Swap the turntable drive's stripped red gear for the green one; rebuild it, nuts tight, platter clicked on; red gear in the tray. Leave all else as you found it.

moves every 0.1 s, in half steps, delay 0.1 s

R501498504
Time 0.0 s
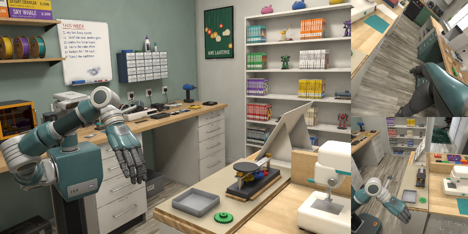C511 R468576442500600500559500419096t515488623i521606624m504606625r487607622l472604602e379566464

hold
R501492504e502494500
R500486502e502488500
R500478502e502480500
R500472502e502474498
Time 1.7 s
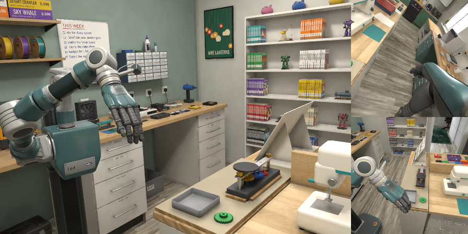C511 R468545442500600500559500419096t515488623i521606624m504606625r487607622l472604602e380535465

R501460504e502462498
R501458504e502460500
R501458504e502460500
R501456504e502458502
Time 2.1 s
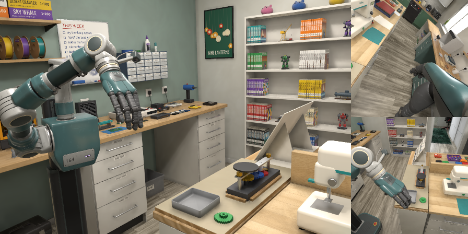C511 R468537442500600500559500419096t515488623i521606624m504606625r487607622l472604602e380527465

R501456504e502460500
R501458504e502460498
R501456504e502458500
R498456502e502458500
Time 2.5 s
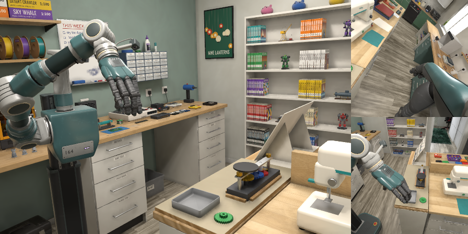C511 R468528442500600500559500419096t515488623i521606624m504606625r487607622l472604602e380517465

R499458504e502460500
R501460504e502462500
R501456504e504460501
R501458504e502460500
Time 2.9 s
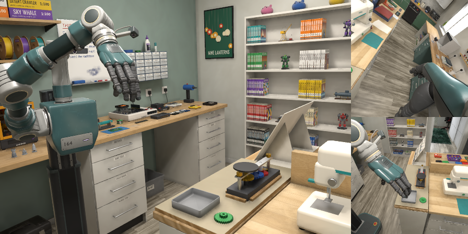C511 R468519442500600500559500419096t515488623i521606624m504606625r487607622l472604602e380508465

R501460504e502460498
R501458504e502460498
R501452504e504456501
R501452504e502456502
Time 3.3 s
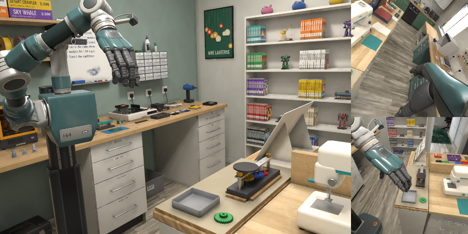C511 R468509442500600500559500419096t515488623i521606624m504606625r487607622l472604602e380499465

R501456506e502458500
R501456504e502458500
R501458504e502460500
R501458504e502460500
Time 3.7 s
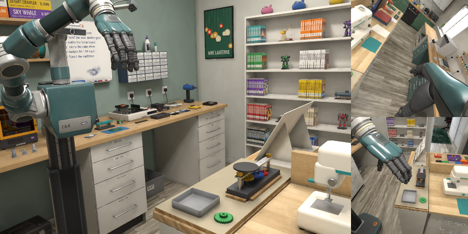C511 R468500442500600500559500419096t515488623i521606624m504606625r487607622l472604602e380490465

R501456504e502460500
R499454504e502458500
R499458504e502460500
R501460504e502462500
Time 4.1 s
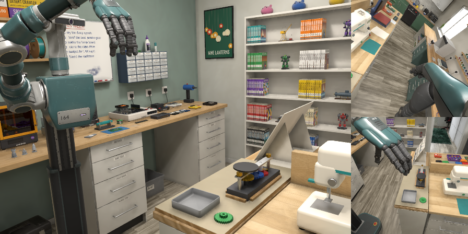C511 R468491442500600500559500419096t515488623i521606624m504606625r487607622l472604602e379481465

R501460504e502462500
R501464506e502464498
R501470506e499466494
R501476504e499474496
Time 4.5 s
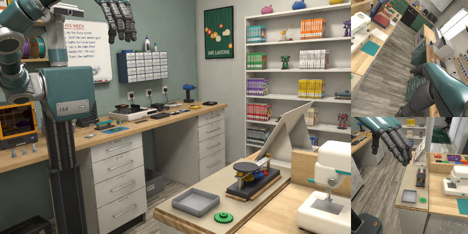C511 R468483442500600500559500419096t515488623i521606624m504606625r487607622l472604602e379472464

R500484502e502484498
R501492504
hold
hold
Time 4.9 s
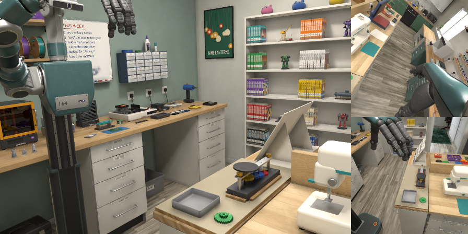C511 R468480442500600500559500419096t515488623i521606624m504606625r487607622l472604602e379470464

R499496504 B500502501
B502507502
B504514505
B505522507
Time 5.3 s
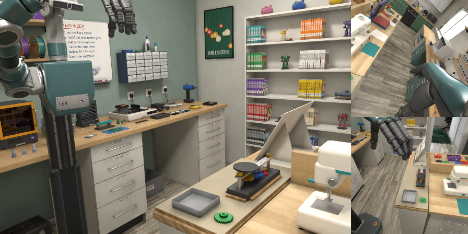C511 R469480442500600500559500419096t515488623i521606624m504606625r487607622l472604602e382470465

B507529510
B509536513
B510542515
B511548517
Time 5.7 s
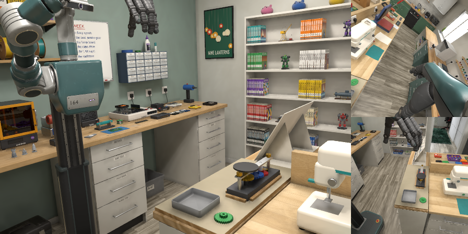C511 R486480451500600500562500421096t515488623i521606624m504606625r487607622l472604602e400470472

B512553518
B513557519
B513560521
B514563522
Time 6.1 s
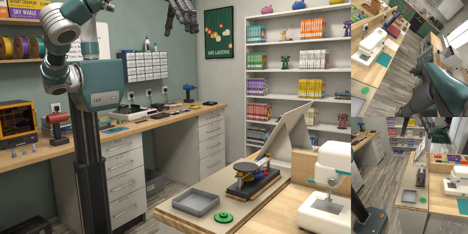C511 R514480467500600500566500425096t515488623i521606624m504606625r487607622l472604602e428470483

B514565523
B515567523
B515567523
B515566522
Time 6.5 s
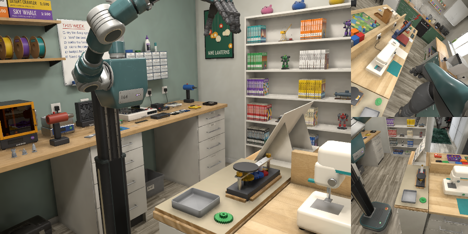C511 R547480489500600500571500430096t515488623i521606624m504606625r487607622l472604602e460470499

B514564522
B514561521
B513558520
B513554519
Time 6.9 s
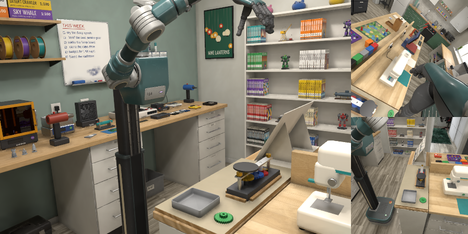C511 R577480512500600500575500434096t515488623i521606624m504606625r487607622l472604602e488470516

B511549517
B510544515
B509538513
B508532511
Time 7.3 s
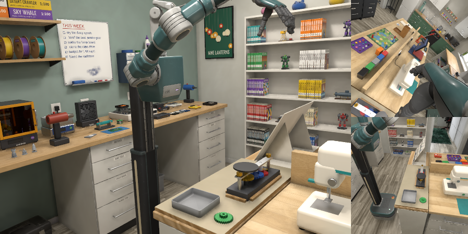C511 R599480531500600500579500438096t515488623i521606624m504606625r487607622l472604602e509470529

B506524509
B504517506
B502510503
hold
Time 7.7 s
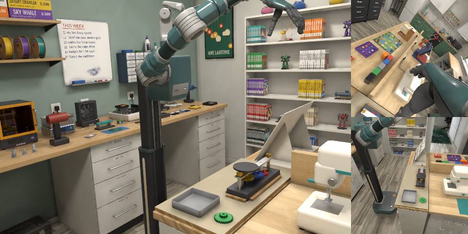C511 R609480540500600500580500440096t515488623i521606624m504606625r487607622l472604602e517470535

hold
hold
hold
hold
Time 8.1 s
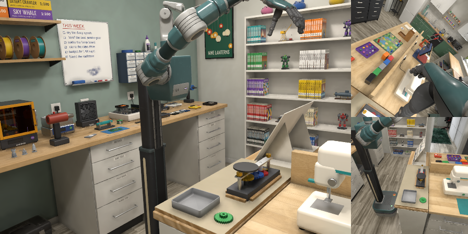C511 R608480540500600500580500440096t515488623i521606624m504606625r487607622l472604602e517470535

hold
hold
hold
hold
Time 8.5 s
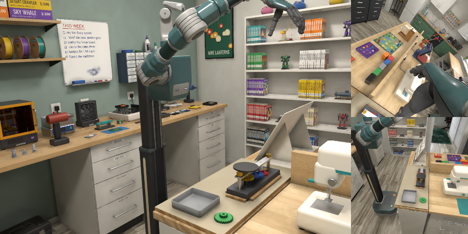C511 R609480540500600500580500440096t515488623i521606624m504606625r487607622l472604602e517470535

hold
Ri501500500r500495501
Rm501500500r500472499l501485506
Ri502500500m502500500r501440477l505454502
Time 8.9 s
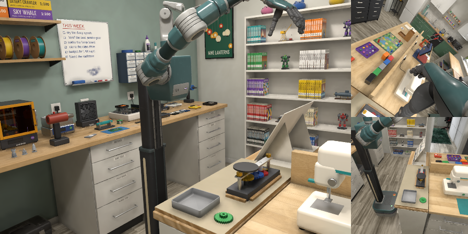C511 R609480540500600500580500440096t515488623i522605624m504606625r487603622l472604602e517470535

Rr502442452l507437477
Rr505467448l506453454
Rr503492468l504482458
Rr500499492l500499479
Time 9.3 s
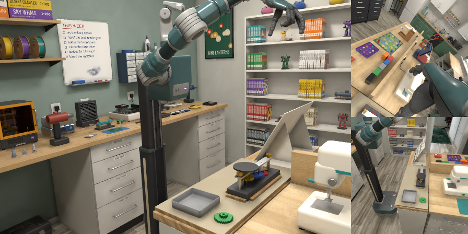C511 R609480540500600500580500440096t515488623i523606624m506606625r490540573l478537573e518470535

Rr500500498l501500496
Rr499500498l501500497
R501502508502500500500
R504506512506498499500l500501498
R507512517512496496500
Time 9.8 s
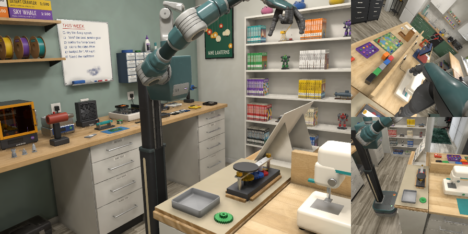C511 R609480541500600501580500440096t515488623i523606624m506606625r490540567l479539560e518471535

R510518523517496495500e496510490
R511522531523496494500e496510488
R512524539529496493500e494518485
R513526546537494490500e495522481
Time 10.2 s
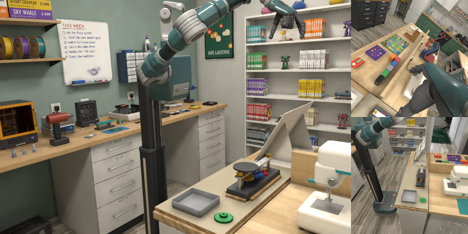C511 R612484546504599515582506443096t515488623i523606624m506606625r490540567l479539560e517473533

R512526551543496491500e495524479
R509522555549498492500e494528477
R508518562558498493500e492532475
R506512564564500494500e490534473
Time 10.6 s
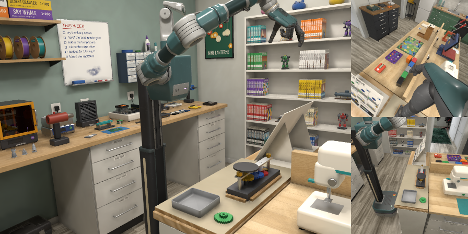C511 R614489558509588547584519450096t515488623i523606624m506606625r490540567l479539560e515478528

R502506562570504497500e487536472
R499496559577508500500e485540470
R496486553582510503500e483542470
R495478543586514509500e481544471
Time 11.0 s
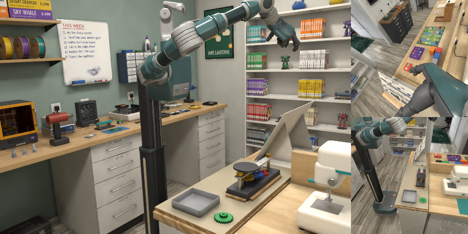C511 R615489572513551585583541463096t515488623i523606624m506606625r490540567l479539560e512486521

R496472527593516514500e477548469
R499466508598520519500e479548471
R502466488601522525500e475550471
R505472469604524530500e469550472
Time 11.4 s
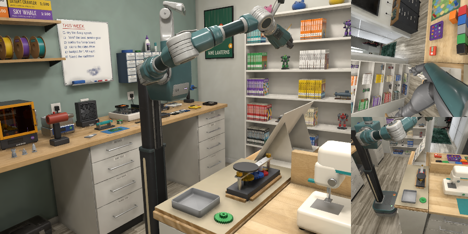C511 R615480576523488597574567491096t515488623i523606624m506606625r490540567l479539560e506495515

R508484448605526536500e470552474
R512500431606526542500e468552477
R513522417606526546500e466550479
R514546407607528552500e465546481
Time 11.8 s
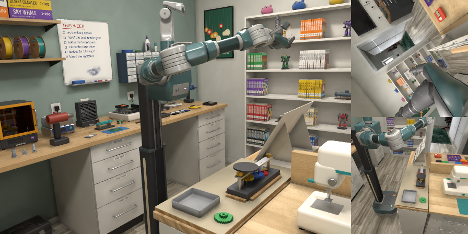C511 R618475562551435557555575536096t515488623i523606624m506606625r490540567l479539560e499505510

R511574403606530556500e459548482
R504600406604530559500
R495622414600530559500
R484640422599530561500
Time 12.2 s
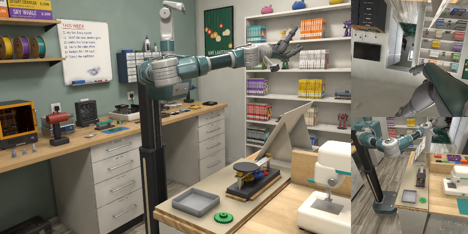C511 R621494538583446490541549577096t515488623i523606624m506606625r490540567l479539560e490515507

R471652430595532562500e454530491
R458656438589534563500e456524493
R446656442583536562500e459520494
R437648445576536559500e461516496
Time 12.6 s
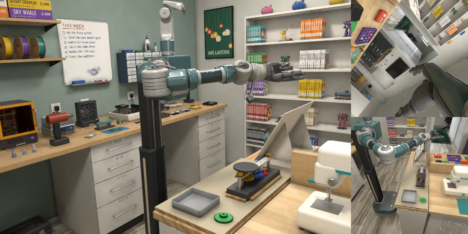C511 R615528520587508451548510587096t515488623i523606624m506606625r490540567l479539560e481521505

R427638451569538556500e459510496
R421624460565538553500e463506498
R417610473562536549500
R417596485558532546500
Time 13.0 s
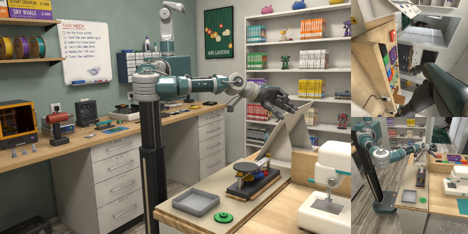C511 R598560509557565450570492571096t515488623i523606624m506606625r490540567l479539560e472523505

R418582497551530543500
R424570504546526537500
R431556509542524534500
R437544512537520531500
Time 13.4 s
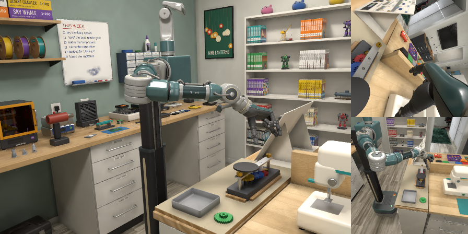C511 R580578509525593472586492551096t515488623i523606624m506606625r490540567l479539560e466525505

R446534515532518525500
R454524515528514522500
R462518514523510519500
R474512512516508514500
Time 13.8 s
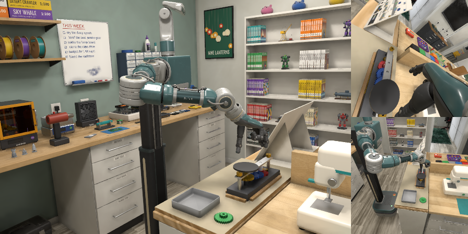C511 R568586512505600493592498538096t515488623i523606624m506606625r490540567l479539560e463525505

R483506509509506509500
R491502507505504503500
hold
R499500504500500500500
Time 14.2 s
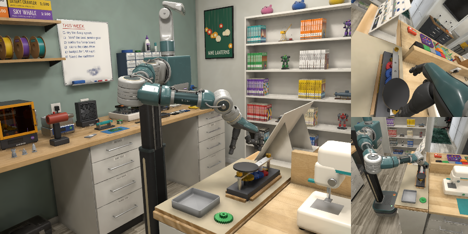C511 R564587513500600500594500535096t515488623i523606624m506606625r490540567l479539560e462526505

R500498502
hold
R501504504
R503518504e506500499
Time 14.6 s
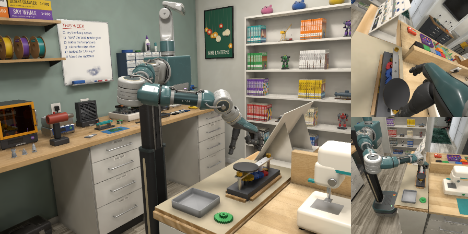C511 R564588513500600500594500535096t515488623i523606624m506606625r490540567l479539560e462526505

R505538503
R505556503
R503566504
R500554502
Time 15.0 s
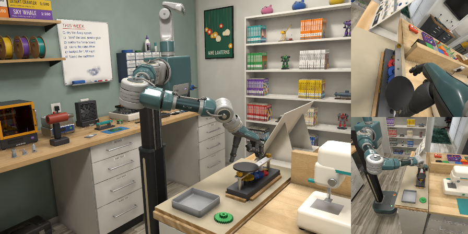C511 R565599513500600500594500535096t515488623i523606624m506606625r490540567l479539560e465529506

R499536504
R499526504
R499520504
hold
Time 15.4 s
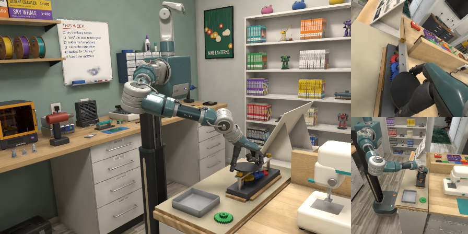C511 R565605513500600500594500535096t515488623i523606624m506606625r490540567l479539560e466532506

hold
Rt500502500i500495501m500498500
Rt500507501i500492501m500493500
Rt500511501i501493501m500489500
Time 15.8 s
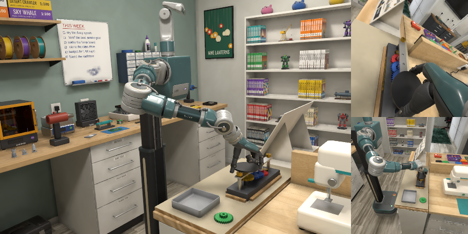C511 R565606513500600500594500535096t515490623i523601625m506604625r490540567l479539560e466532506

Rt500508502i500497501m500498500
Rt501531504i499485503m500489501r500501498l500500498
Rt503555497i498470502m500478499r500500497l501500497
Rt505567490i498462501m500471497
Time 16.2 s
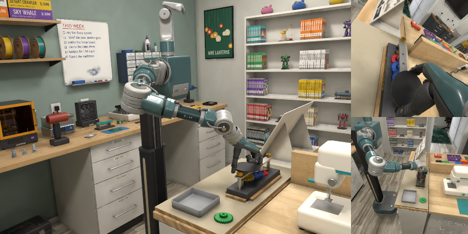C511 R565606513500600500594500535089t515495625i524601625m506597626r490540565l479539558e465532506

Rr500500497l501501497
Rt505566487i497461499m500472496r500500497
Rm500473496r500500497l500500498
Rr500500497l500500498
hold
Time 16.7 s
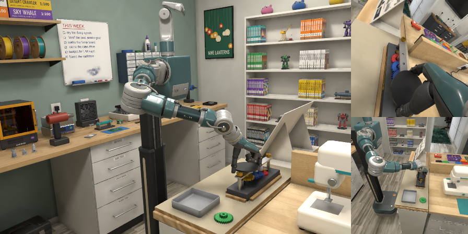C511 R565606513499600500594500535086t515496625i524599625m506595626r490540560l479540554e466532506

R503494504t505564488i497462500m500474497r500501497l500501498
R503486504t505563489i497463500m500475497l500501498
R503480504t505561489i497464500r500501498l500501498
R503476504
R503480504501500496500t504560490m500476497r500501499l500501499
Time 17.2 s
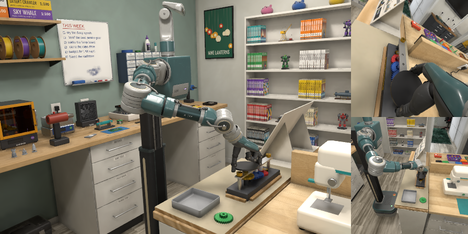C511 R565604513499600500594501535086t516496625i524599625m506595626r490541557l478541552e465531506

R500488502501500494500t504559491i497465500m500477497
R496496503501500494500t504555492i497465500m500480498r500501499
R496496503503500493500t503553494i497467501m501482499r500501499
R498496502503500493500t503551495i497468501m501483499
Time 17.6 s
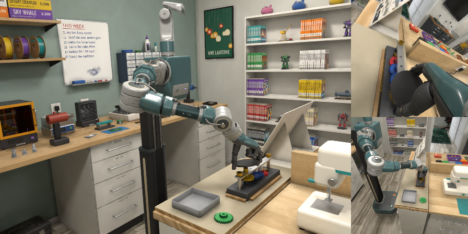C511 R565602513503600501594496535085t516497625i524600625m505594625r490542557l478542551e463531506

R498498502503500493500t503549495i497469501r499501499
R498498502501500494500t503548496m501484499
R496496503501500494500t503547496i497470501
R496496503501500496500t502545497m501485499
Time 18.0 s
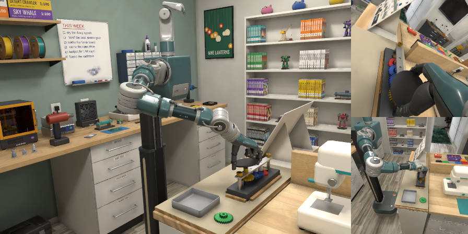C511 R565601513508600503593491535085t516497625i524600625m506594625r490543556l478542551e461532507

Rt502543498i497471502
Rt502542498i498472502m501486500
hold
Rt502544498
